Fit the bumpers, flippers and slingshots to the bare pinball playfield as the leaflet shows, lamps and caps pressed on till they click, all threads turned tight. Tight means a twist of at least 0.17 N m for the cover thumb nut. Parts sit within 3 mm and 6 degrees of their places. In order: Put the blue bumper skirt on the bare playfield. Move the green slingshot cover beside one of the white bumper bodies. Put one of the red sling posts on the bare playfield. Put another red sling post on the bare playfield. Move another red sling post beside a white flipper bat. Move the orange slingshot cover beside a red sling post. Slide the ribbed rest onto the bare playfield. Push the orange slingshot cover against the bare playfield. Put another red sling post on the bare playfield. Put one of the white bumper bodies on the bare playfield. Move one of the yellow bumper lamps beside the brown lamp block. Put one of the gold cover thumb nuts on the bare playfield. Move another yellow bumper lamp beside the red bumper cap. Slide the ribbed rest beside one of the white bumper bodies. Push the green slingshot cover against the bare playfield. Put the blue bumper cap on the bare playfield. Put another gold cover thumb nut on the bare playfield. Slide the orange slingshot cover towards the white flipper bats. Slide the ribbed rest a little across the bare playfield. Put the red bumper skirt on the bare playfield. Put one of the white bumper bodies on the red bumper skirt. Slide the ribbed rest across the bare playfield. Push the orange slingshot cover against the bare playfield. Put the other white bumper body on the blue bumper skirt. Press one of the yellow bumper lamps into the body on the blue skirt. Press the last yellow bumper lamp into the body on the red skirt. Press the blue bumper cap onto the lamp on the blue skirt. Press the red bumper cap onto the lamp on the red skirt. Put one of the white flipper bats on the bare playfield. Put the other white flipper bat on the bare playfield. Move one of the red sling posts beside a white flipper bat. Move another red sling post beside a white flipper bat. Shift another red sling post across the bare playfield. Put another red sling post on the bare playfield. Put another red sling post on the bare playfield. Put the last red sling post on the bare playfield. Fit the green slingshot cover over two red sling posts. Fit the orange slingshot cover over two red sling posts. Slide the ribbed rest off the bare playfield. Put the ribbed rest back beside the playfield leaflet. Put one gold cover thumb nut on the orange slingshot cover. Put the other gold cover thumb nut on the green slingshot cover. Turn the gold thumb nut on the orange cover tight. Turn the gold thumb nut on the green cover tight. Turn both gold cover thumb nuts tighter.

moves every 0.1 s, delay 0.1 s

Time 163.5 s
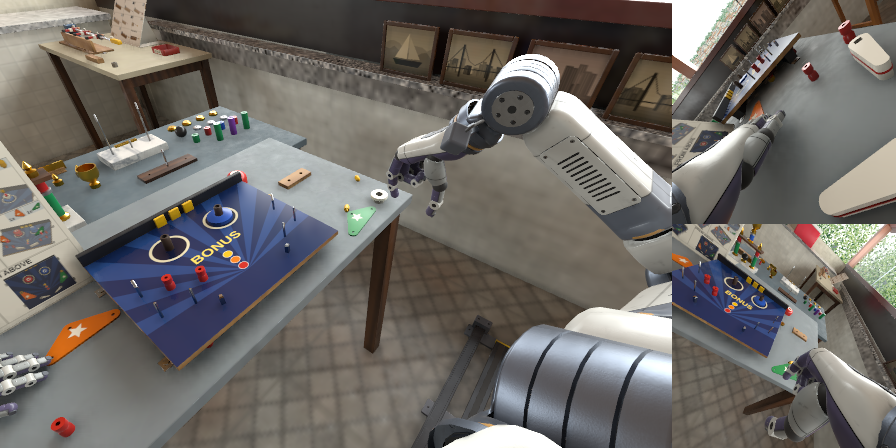C540 R533582363500600500430500572037t515511625i515583626m506543574r490540566l478539560e611576310 L363640297501598518434514426031t556396574i527356596m504344599r482355598l460377585e377596200 E461540

L500490501
L501486501m501509509
L499482499m500506506
L499480498m499499499
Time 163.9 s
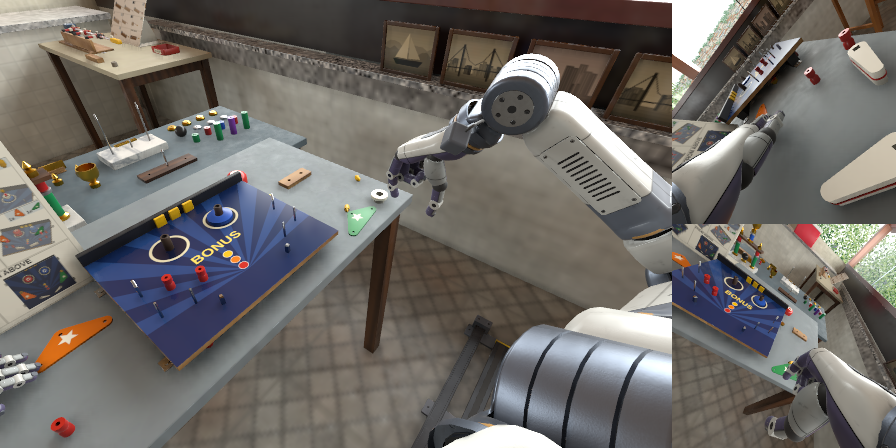C540 R533582363500600500430500572037t515511625i515583626m506543574r490540566l478539560e611576310 L363635297501598518434514426025t555396574i527356596m506356611r482355598l460377585e377594199 E461540

L498482497m499493493
L498484498m499492492
L497480498m499494494e495490498
L497473497e493487498
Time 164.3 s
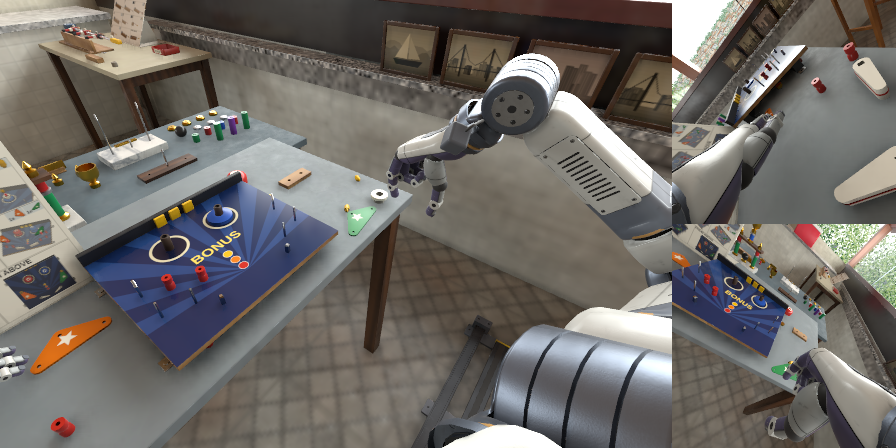C540 R533582363500600500430500572037t515511625i515583626m506543574r490540566l478539560e611576310 L362629296500598518434514426029t555396574i527356596m505349604r482355598l460377585e375591198 E461540

L498473497m500499498
L499480497
L499489499
hold
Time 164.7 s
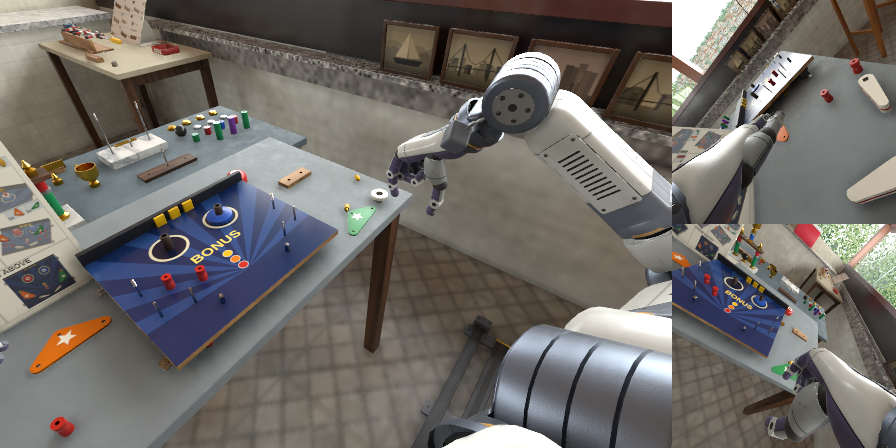C540 R533581363500600500430500572037t515511625i515583626m506543574r490540566l478539560e611576310 L362619295500598518434514426030t555396574i527356596m504347602r482355598l460377585e373587198 E461540

hold
hold
Lt502501500i500501501m500500501
Lt516514508i497507508m499515513r500505504
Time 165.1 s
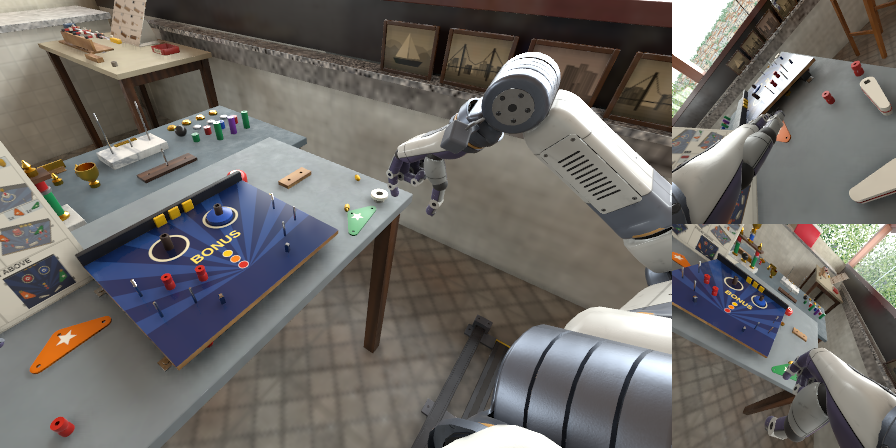C540 R533582363500600500430500572037t515511625i515583626m506543574r490540566l478539560e611576310 L362619295501598518434514426030t556396574i527357597m504347602r482355598l460377585e373587198 E461540

Lt523541526i493515515m499562524r501535521l501515512
Lt506570542i490529522m501598497r505583512l509553518
Lt466588543i492529519m502587461r507594471l517578491
Lt444576526i495522512m502545454r506564451l515564463
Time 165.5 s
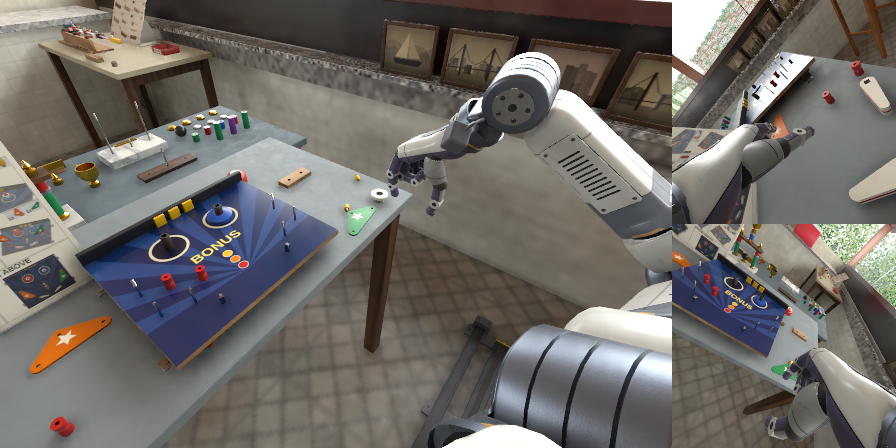C540 R533582363500600500430500572037t515511625i515583626m506543574r490540566l478539560e611576310 L362619295501598518434514426034t567463617i517384619m505445604r487440609l464434602e373587198 E461540

Lt453543508i498511505m501511475l515527459
Lt477523497m501502493
Lt488510497i500501500m500501495r500500494l501500493
Lr500499495
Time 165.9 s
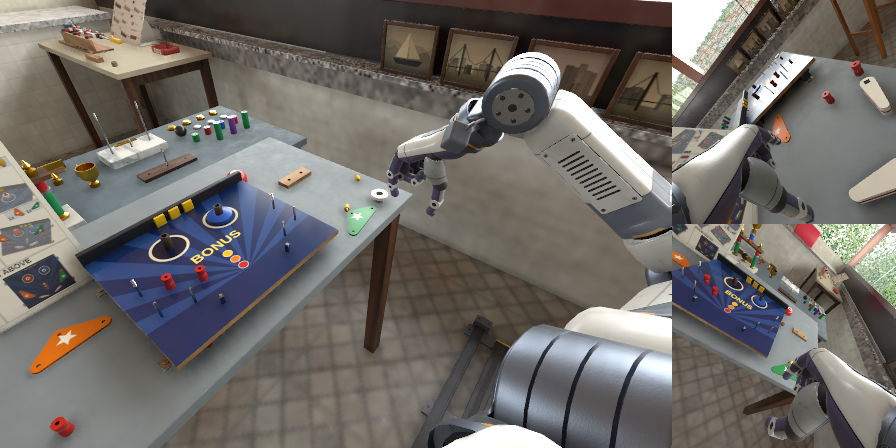C540 R533582363500600500430500572037t515511625i515583626m506543574r490540566l478539560e611576310 L362619295501598518434514426071t518511623i515395624m506457576r490460569l479461560e373587198 E461540

L500500499m500500497r500500498
L501499496500499499500r500500498
L501498493499497497500r500500499e502503493
L501498489499495496500e504507491
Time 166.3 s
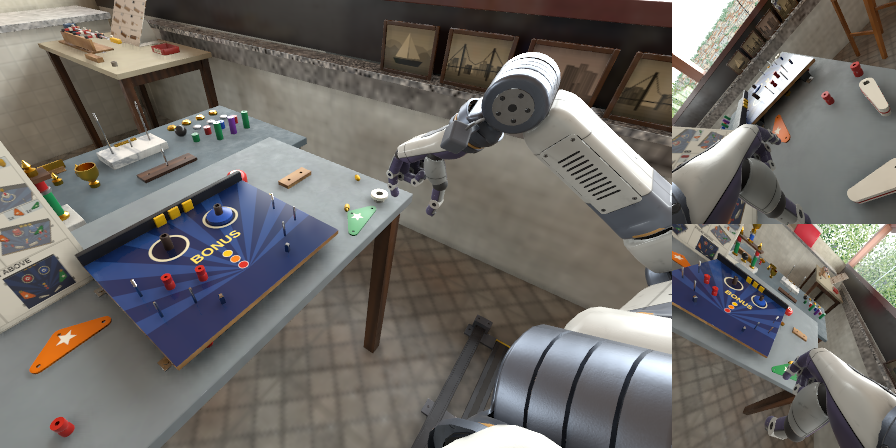C540 R533582363500600500430500572037t515511625i515583626m506543574r490540566l478539560e611576310 L362619294502598517436515425072t515512623i515395623m506457575r490460566l479461560e373588196 E461540

L500497486499493495500e505509487
L500496482499491494500e506511483
L499494478498490494500e507512481
L499493474498488493500e509512478
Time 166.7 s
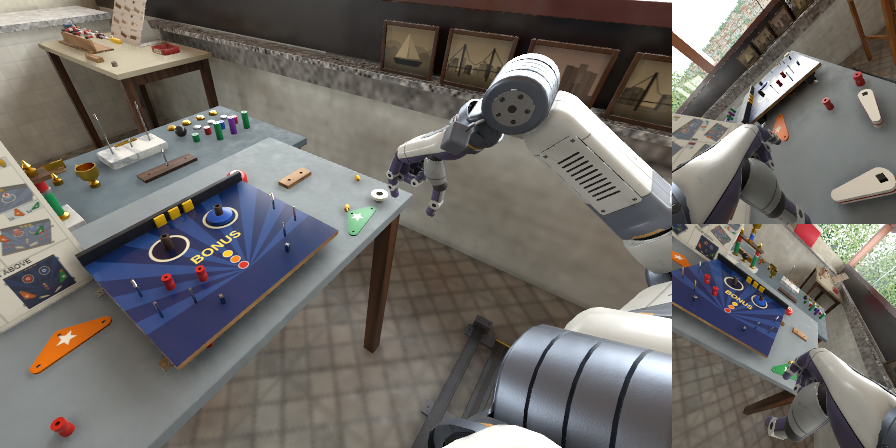C540 R533582363500600500430500572037t515511625i515583626m506543574r490540566l478539560e611576310 L362617286508598516447518417072t515512623i515395623m506457575r490460566l479461560e376592190 E461540

L498492470497487493500e510511475
L496490467496485493500e511509472
L495488463496484494500e511508471
L495486460495483494500e513507469
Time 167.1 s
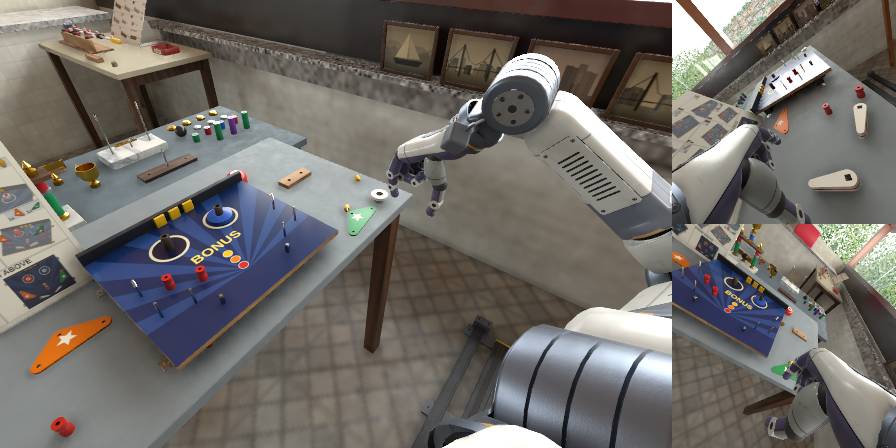C540 R533582363500600500430500572037t515511625i515583626m506543574r490540566l478539560e611576310 L361614275513598514464518409072t515512623i515395623m506457575r490460566l479461560e380596179 E461540

L495485458495482495500e514505468
L495483457494481496500e514501467
L496481457494480497500e514499467
L497480456494480498500e514496467
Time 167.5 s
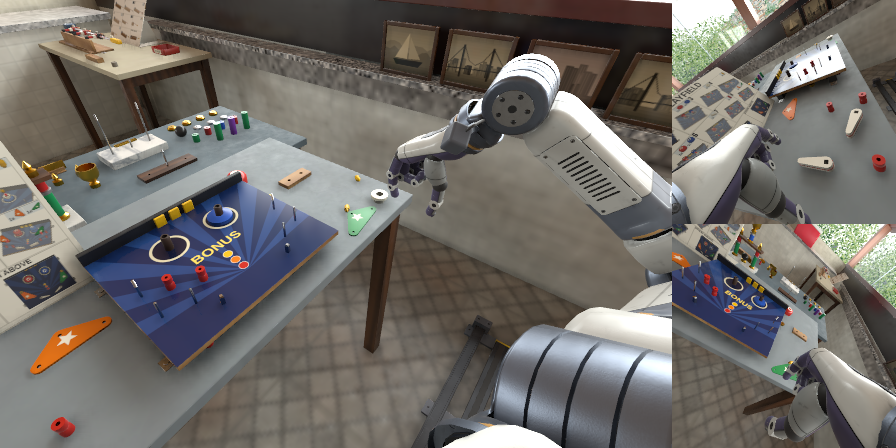C540 R533582363500600500430500572037t515511625i515583626m506543574r490540566l478539560e611576310 L359607258515598511490513401072t515512623i515395623m506457575r490460566l479461560e385597166 E461540

L499478458494480499500e513493468
L500477460494480500500e512489470
L502476463494481501500e511487473
L503477467494482502500e510486475
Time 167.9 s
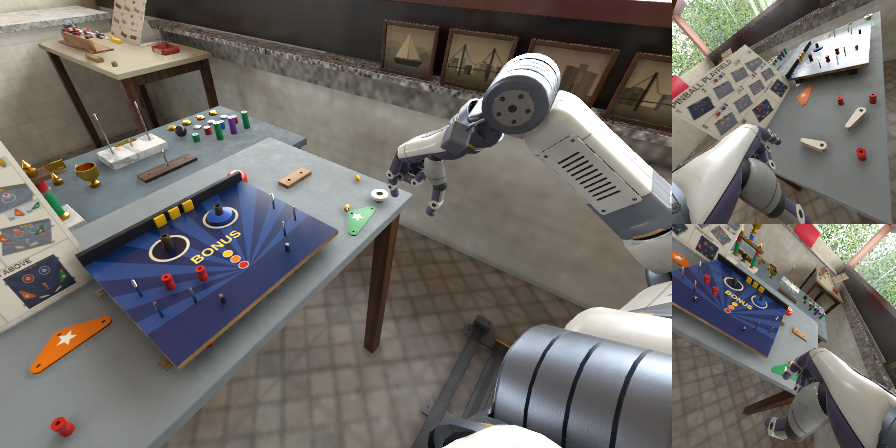C540 R533582363500600500430500572037t515511625i515583626m506543574r490540566l478539560e611576310 L358597240512599507520505402072t515512623i515395623m506457575r490460566l479461560e390594154 E461540

L504477470494483502500e508485477
L505478474495484503500e507484480
L505479478495486504500e506484482
L506481482496487504500e505484485
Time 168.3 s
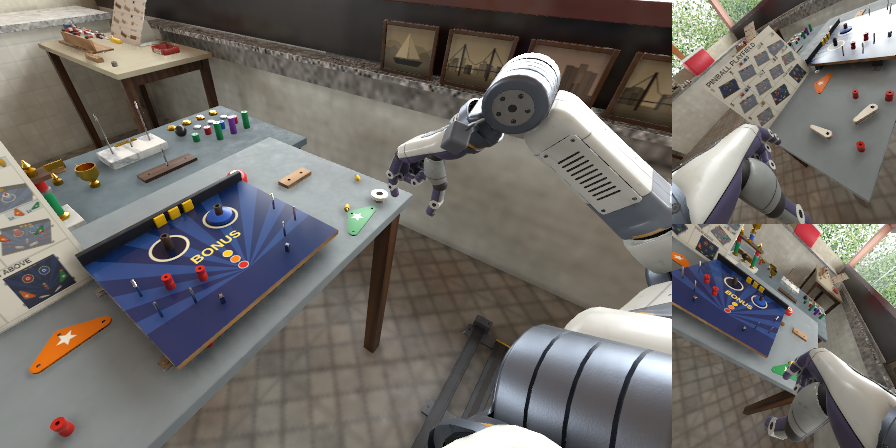C540 R533582363500600500430500572037t515511625i515583626m506543574r490540566l478539560e611576310 L360589231507600504538501408072t515512623i515395623m506457575r490460566l479461560e393588146 E461540

L506484486497489503500e504486488
L506486489498490503500e504488490
L505488491498492503500e503489492
L504491493498494503500e502491493
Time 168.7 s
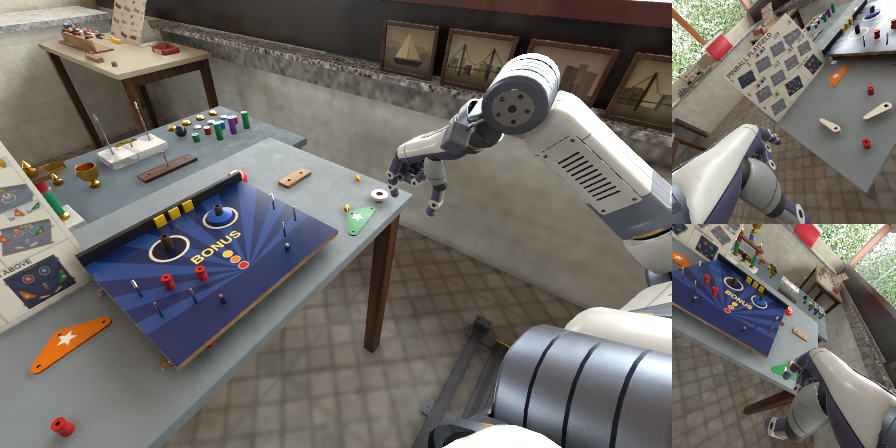C540 R533582363500600500430500572037t515511625i515583626m506543574r490540566l478539560e611576310 L362584226502600501551500414072t515512623i515395623m506457575r490460566l479461560e395584142 E461540

L503494495499496502500e501494496
hold
L500498499
hold
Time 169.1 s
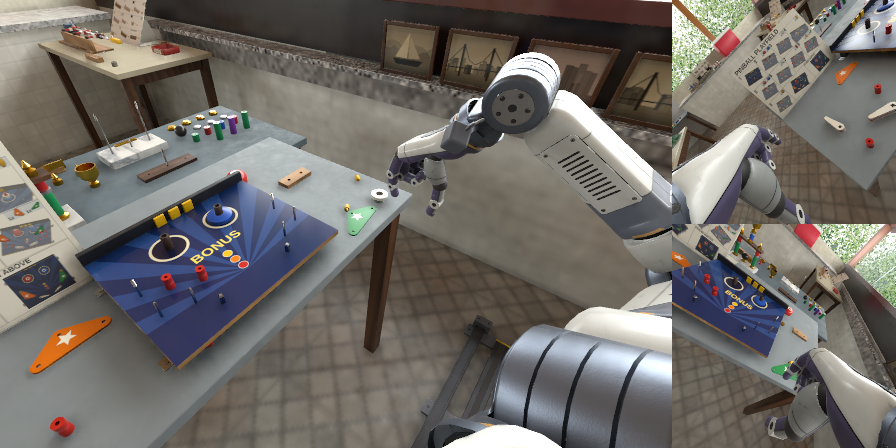C540 R533582363500600500430500572037t515511625i515583626m506543574r490540566l478539560e611576310 L362582225500600500554500416072t515512623i515395623m506457575r490460566l479461560e395582141 E461540

hold
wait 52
L504500508500503500500t500494502i500506502
L510500517500506500500t500483502i500519502
L518500531499512500500
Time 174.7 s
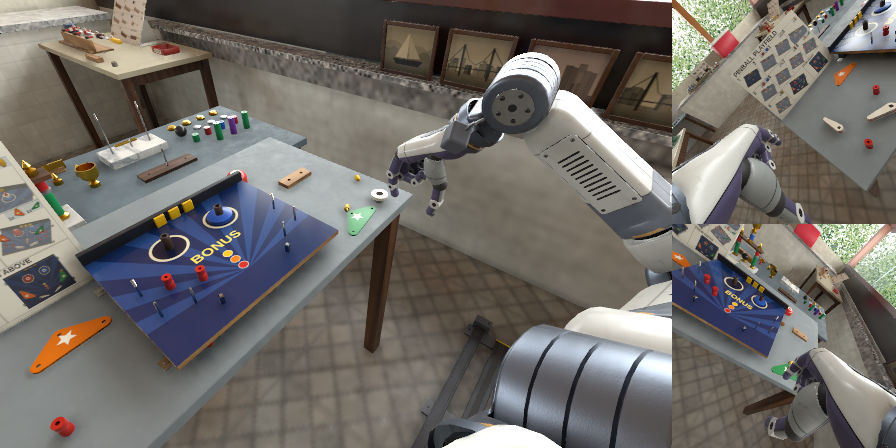C540 R533582363500600500430500572037t515511625i515583626m506543574r490540566l478539560e611576310 L364582227500600500551500414062t515506625i515403625m506457575r490460566l479461560e394580141 E461540

L524501542500516500500i500512500
L528500549500519500500t500493499i500510500
L530500551500521500500t500491499i500512500
L530500552500521500500t500490500i500511500
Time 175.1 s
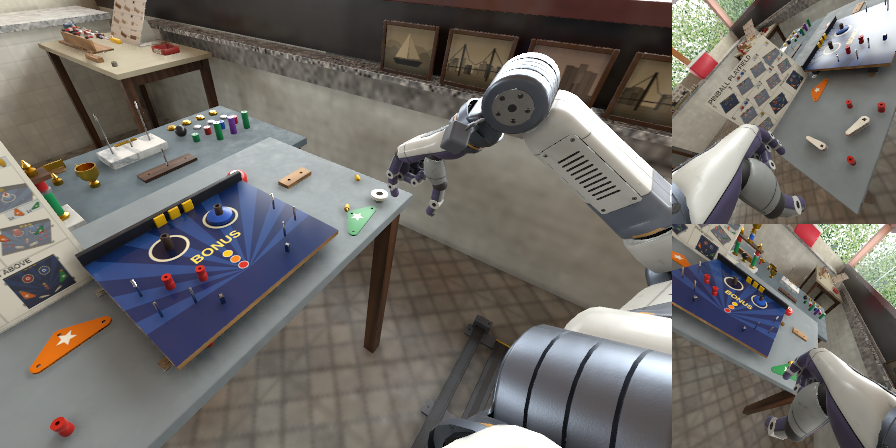C540 R533582363500600500430500572037t515511625i515583626m506543574r490540566l478539560e611576310 L374582245500600499528499404038t515491625i515420626m506457575r490460566l479461560e386563146 E461540

L530501552501521500500t500489500i500512500
L530500553501521499500t500490500i500506500e482430538
L530500553501521499500t500491500i500505500e485435546
L530501553501521499500t500499499i500506499e487445553
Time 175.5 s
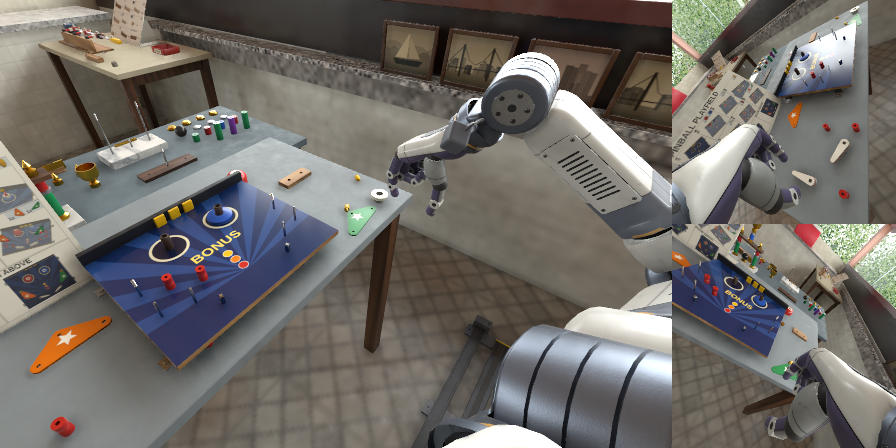C540 R533582363500600500430500572037t515511625i515583626m506543574r490540566l478539560e611576310 L388582267500600498497498400020t515478625i515431626m506457574r490460566l479461560e379536160 E461540

L529502551502521500500t501489497i502516496m500500498r500500498l500500498e490458555
L526504545501521500500t500498499i500504499m500499500r500500499l500500499e490474552
L522507538501521499500t500488498i501508498m500500498r500500498l500500499e491486548
L519514533501518499500t499501502i499491502m500500501r500500501l500500501e492495543
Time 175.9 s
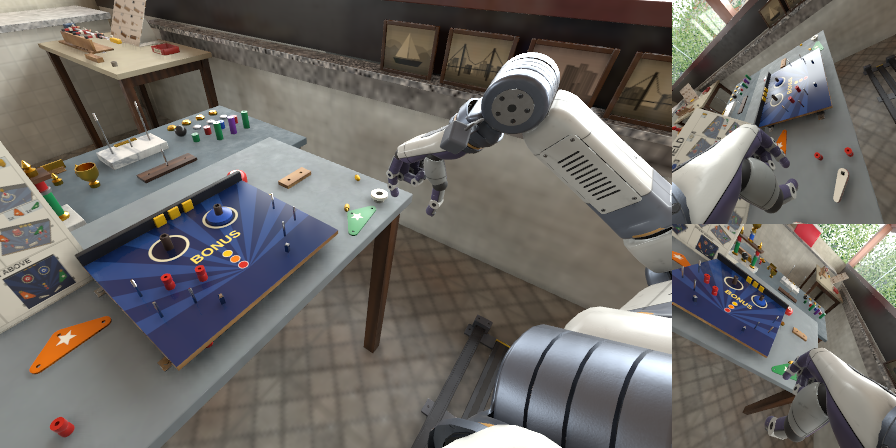C540 R533582363500600500430500572037t515511625i515583626m506543574r490540566l478539560e611576310 L397584282499600498472498404010t516472623i516440624m506456573r490460565l479461558e375523180 E461540

L517523531501514499500t500499500i500499500m500501500
L515536527501508500500t500505502i499492502m500500501
L512547522
L507555513501501500500t500502501
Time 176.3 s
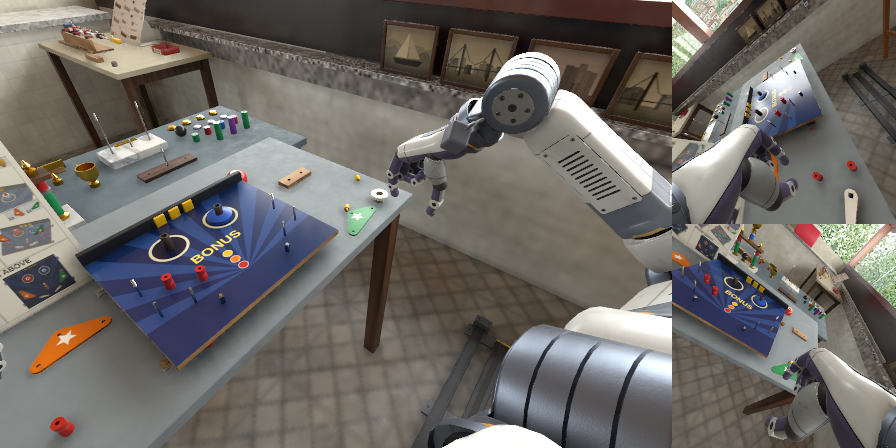C540 R533582363500600500430500572037t515511625i515583626m506543574r490540566l478539560e611576310 L404599294500600499460499409015t515474625i515433626m506456574r490460566l478461559e373523196 E461540

L503555505
L500544501
L500530500
L500514500
